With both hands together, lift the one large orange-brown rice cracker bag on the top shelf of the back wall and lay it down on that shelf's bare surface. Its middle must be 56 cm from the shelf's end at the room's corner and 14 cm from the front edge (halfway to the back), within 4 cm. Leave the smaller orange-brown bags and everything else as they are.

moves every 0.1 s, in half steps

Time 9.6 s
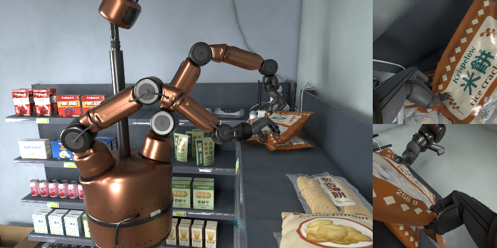C514 R581570502581556519555417512009t513517604i519539605m504537605r489538602e466526495 L593566550463591480411459481002t513478604i518464603m505464604r489462602e513498553

R494434487500504500500t501520496i497489495 L498444482500504498500
R491430479 L497440473500506498500t502481494
R487432472500502500500t502520495i497492496 L496442467
R490446470500502500500t502520495 L498454467502502500500
R493464479500502498500e486484498 L499472476502502500500
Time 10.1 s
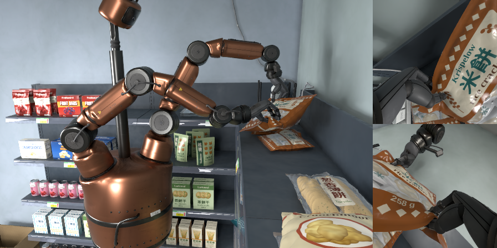C514 R579554496581556516555417511006t512518604i517537603m505537604r490538602e460518492 L593551544463591483410460483000t513477604i519464603m504464605r489462603e511497552

R496480487i499492496 L500486484
R498492498500500500500
hold
Rt502520495
R498498500
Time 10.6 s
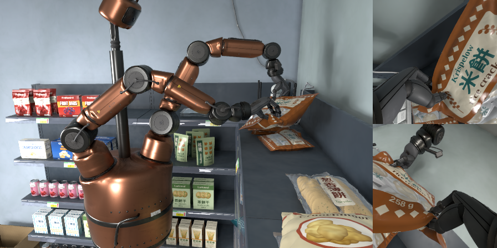C514 R579551494581556516555417511005t512518605i517535603m505536604r489538602e459517493 L593550542463591483410460484001t514477604i519464603m504463605r489462603e511497551

hold
hold
R498498502
hold
hold
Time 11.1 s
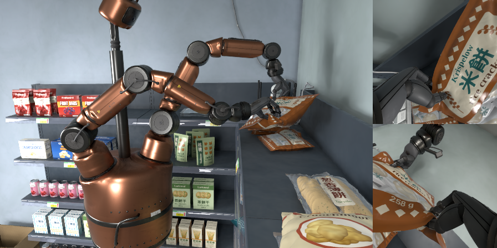C514 R579551494581556516555417511005t512518605i517536603m504536604r490538602e459517493 L593550542463591483410460484001t514477604i519463604m504463605r489462602e512497551

hold
hold
hold
Li497508496
R498498500
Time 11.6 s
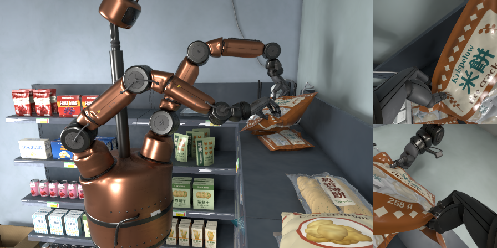C514 R579551494581556516555417511005t512518605i517536603m504535604r490538602e459517493 L593550542463591483410460484001t514477604i519463604m504464605r489462602e512497551

hold
hold
hold
hold
Lt501483495
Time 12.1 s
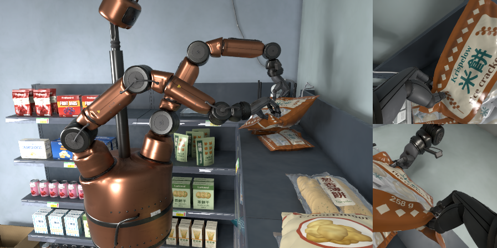C514 R579551494581556516555417511004t513518605i517536603m504535604r490538602e459517492 L593550542463591483410460484001t513475604i519462604m504462606r489462602e512497551

hold
hold
hold
R497498492500502500500 L499498492500502500500
R492498481 L499498478
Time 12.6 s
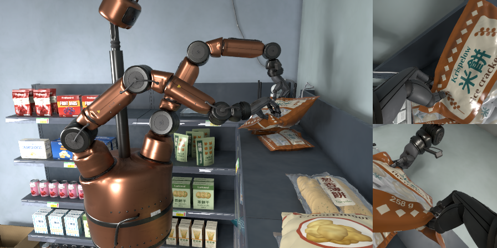C514 R579551494581556515555417510004t513518605i517536603m504535604r490538602e459516492 L593550541462591483410460484000t514474604i519461605m504463605r489462602e512497551

R487498464500506500500 L497498457502506500500
R483498447500508500500 L498498439502508498500
R479500431500508500500 L498500423502510498500
R476504424500508500500 L497502413502510500500
R476504420500510500500 L498504409502510500500
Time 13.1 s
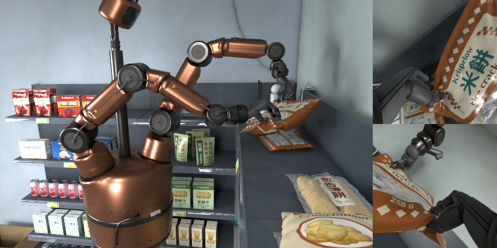C514 R574552479582556510555417507004t513519605i517536603m504535603r490538602e456515486 L593550524462592488409460490000t513475604i519461604m504463605r489462602e514498548

R476506420500510500500 L497506411502510498500
R476508422500508500500 L497508411502510498500
R476512424500508500500e493502473 L497510411502510498500
R476518424500508500500e497506475 L497516413502510498500
R477526428500508500500 L497524417502510498500
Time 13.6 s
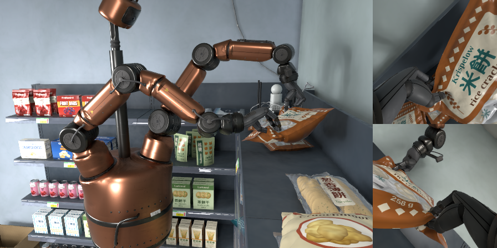C514 R568555457583556503556417503004t513519605i517535603m504535604r490538602e454515478 L593553501462592494408462498000t513475604i519461604m504464604r489462602e520501540

R480538437500510500500 L498534425502510500500
R484546450500510500500 L498544437502510500500e525522475
R490554468500508500500 L499552458502510498500
R494554485500508500500 L501556478502508498500
R497550496500510500500 L497552490502510498500
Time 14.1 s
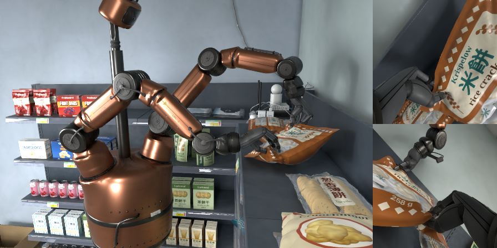C514 R564568445583556496556417498004t513519605i517535603m505536604r490538602e456521473 L594566486462592500408462505000t513475604i519461604m504464605r489462602e525506533

R498540500500510500500 L496544498502510498500
R498532502500508500500 L498534500502508498500
R498526502500506500500 L498526500502508500500
R500518502500504500500 L498518500
R500510502 L498512500500504500500
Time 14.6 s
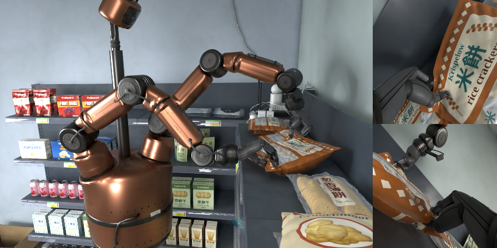C514 R564576445582556491556417494003t513520605i517535603m505536604r490538602e459524474 L593575486462592504408462512000t514475604i519462604m504464605r489462602e527507532

R500504502500502500500
hold
hold
hold
hold
Rt501518495
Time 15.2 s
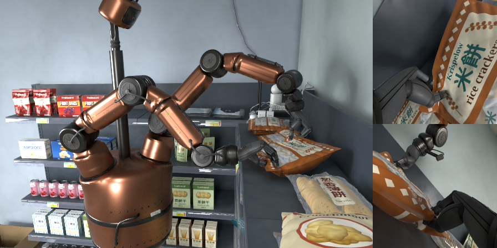C514 R564577445582556490556417493003t513521605i517536603m505537604r490538602e459524475 L593576486462593504408462513000t515475604i519462604m504464605r489462602e527507532

hold
Rt501515496i499497498m499499499r499503501 L500500500t500487496i498506497m500500499r500496501
R498500502t500503499i501513503m498514502r499513502 L502498498t499501500i500490502m499484503r498485502
R496500501t500490500i501530503m499527503r498529502 L504498499t498517501i501470503m499464503r498467502
R496500501t499485500i501534501m500531500r499530500 L504496499t498522500i500468501m500466501r500469500
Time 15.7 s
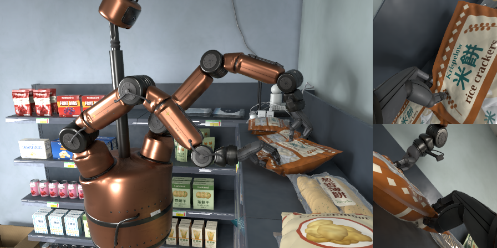C514 R564577445582556490556417493017t513520604i518549606m503550607r488551604e459524475 L594575486462593504408462513018t514479605i519450607m503448608r487447605e527507532

R496500501t499484500i500526498r501518499 L504496501t499523499i498475498m501478498r502478498
Rt500491500i500513498m500512498r502508498 L506496501t499515498i496480495m501489497
R496498499t500497500i500503499r502505499 L506496501t500505500i498488497r501495498
R494498499i500499500 L506496499t500499500i500497499
R494500499 L504498499i501503502
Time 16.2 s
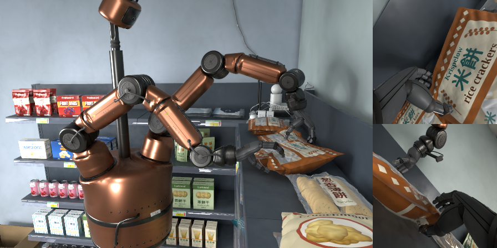C514 R563577445582556490556417493055t512505605i518574605m503573605r490572603e459523475 L595575486462593504408462513066t513500604i517419604m504423605r489424602e528508532

R496500499 L504498501t500498500r500499500
R494498501 L504494501i500503501
R490498503 L506492501
R479498503 L508484499i500501500
R467500504 L510474497
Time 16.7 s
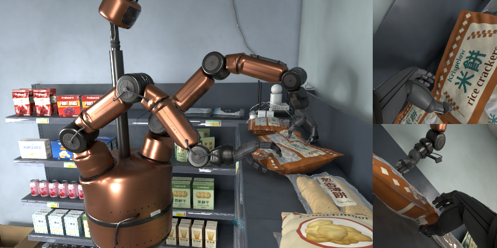C514 R560577446582556490556417493055t512506605i518573605m503573605r490573602e458522475 L597573486462593504408462513062t513498604i517424605m504423605r489423602e529509531

R455498506e483476504 L510462497
R441496506e475468505 L508450499
R430492509e467462502 L504440501
R424488510e462460501 L498434500
R424484510e458460501 L494434499
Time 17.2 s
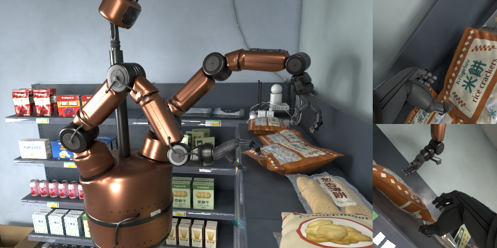C514 R544576447582556490555417493055t512506605i518573605m503573605r490573602e450513475 L599559485462593504408462513062t513498604i517423605m504423605r489423602e530510529

R432480507e458464501 L492440501
R449482505e466472502 L492452503
R467486504 L494468503
R483492504 L496484501
hold
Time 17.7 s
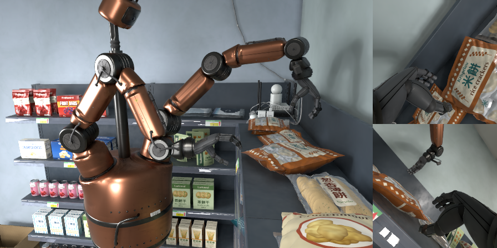C514 R532572449582556490555417493055t512506605i518573605m503573605r490573602e442506476 L598548485463593504408462513062t513498604i517423605m504423605r489423602e529509528

hold
hold
hold
hold
L500498500
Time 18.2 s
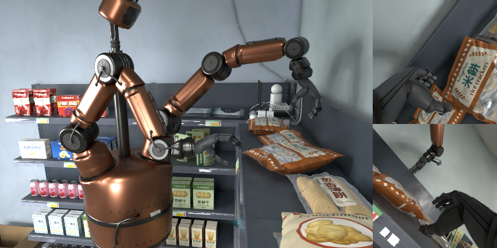C514 R532572449582556490556417493055t512506605i518573605m503573605r490573602e442506476 L598548485462593504408462513062t513498604i517423605m504423605r489423602e529509528

hold
hold
hold
hold
hold
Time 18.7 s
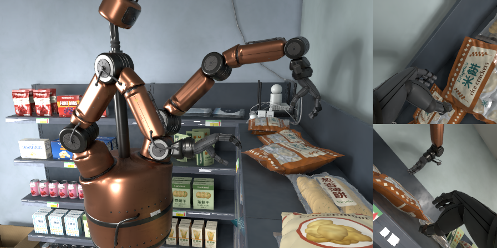C514 R532572449582556490556417493055t512506605i518573605m503573605r490573602e442506476 L598548485462593504408462513062t513498604i517423605m504423605r489423602e529510528

done
